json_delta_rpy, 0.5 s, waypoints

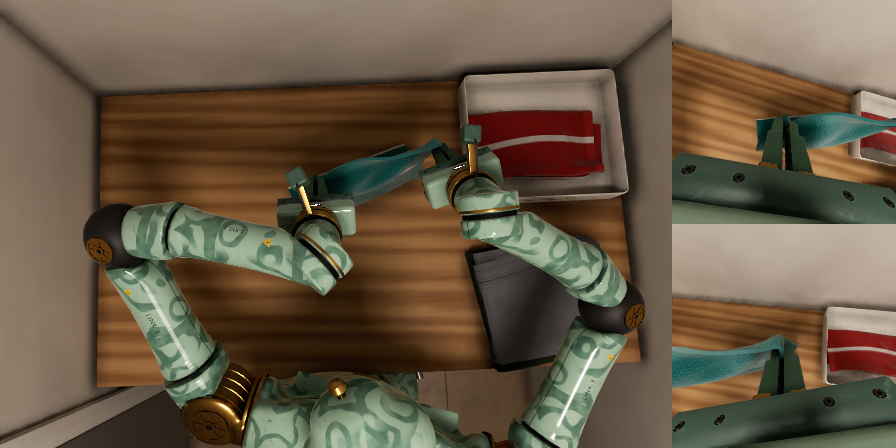R 593 -4 1169, 57 29 -77, 56 -82 10, 3. L 484 181 1177, 59 20 -78, 33 -94 1, 6. Base. Camera 318 103 2025, 13 4 -99, 25 -97 0

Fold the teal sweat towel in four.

{"right": {"position": {"x": -46.7, "y": -28.5, "z": -62.7}, "rotation": {"roll": -4.7, "pitch": 6.2, "yaw": 1.7}, "grip": 0.00}, "left": {"position": {"x": -45.9, "y": -28.7, "z": -62.0}, "rotation": {"roll": -3.7, "pitch": 11.3, "yaw": -0.6}, "grip": 0.06}}
